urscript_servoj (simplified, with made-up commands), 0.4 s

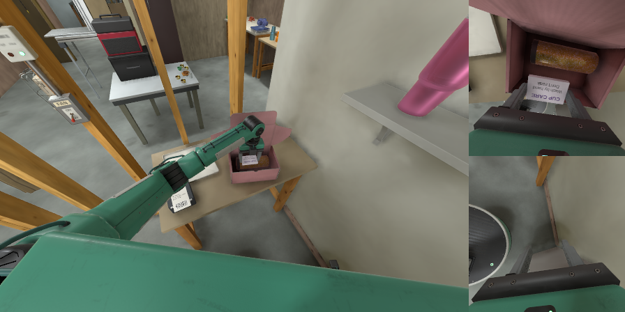R joints -52 15 7 125 -1 -52 -20, 202 -382 794, 37 -20 -91, 45 -82 36, 62. L joints 52 4 -56 72 44 -101 65, 637 -9 973, -1 1 -100, 26 -97 -1, 80. Torso joints 803. Base. Head 7 50. Camera 130 8 1590, 64 8 -76, 12 -99 0
right: servoj([-0.9159, 0.2629, 0.1150, 2.1742, -0.0163, -0.9083, -0.3544])
right: rq_move(112)
left: servoj([0.9093, 0.0769, -0.9728, 1.2481, 0.7646, -1.7699, 1.1397])
left: rq_move(70)
set_torso([0.803])
set_base([0.000, 0.000, 0.0000])
set_head([0.1180, 0.8680])

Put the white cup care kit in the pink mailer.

left: servoj([0.9370, 0.0036, -0.9828, 1.1484, 0.7539, -1.7368, 1.1095])
left: rq_move(74)
set_base([0.000, 0.000, -0.0005])
